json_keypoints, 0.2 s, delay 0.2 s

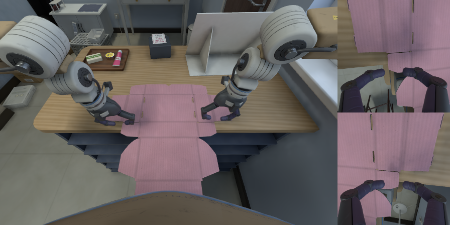R 365 -172 901, 0 14 -99, 0 -99 -14, 36, tips 0 -27 130, 0 26 131. L 344 172 901, 10 -14 -98, -2 -99 14, 36, tips 0 26 130, 0 -26 130. Base. Head 0 54. Camera 98 0 1323, 58 0 -82, 0 -100 0
{"right": {"points": [365.1, -187.8, 1019.9, 364.6, -143.7, 904.9, 364.8, -199.3, 897.2], "thumb": [0.0, -26.9, 130.1], "index": [0.0, 25.9, 130.9]}, "left": {"points": [331.5, 189.2, 1019.6, 343.3, 144.6, 905.4, 344.3, 199.7, 897.5], "thumb": [0.0, 26.4, 129.7], "index": [0.0, -25.8, 130.4]}, "base": [0.0, 0.0, 0.000], "head": [-0.001, 0.951]}

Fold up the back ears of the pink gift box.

{"right": {"points": [364.7, -187.7, 1018.1, 364.2, -143.8, 902.9, 364.4, -199.4, 895.4], "thumb": [0.0, -26.8, 130.1], "index": [0.0, 25.8, 131.0]}, "left": {"points": [330.9, 189.0, 1016.7, 342.9, 144.2, 902.6, 343.9, 199.6, 894.7], "thumb": [0.0, 26.6, 129.8], "index": [0.0, -26.0, 130.4]}, "base": [0.0, -0.2, 0.000]}
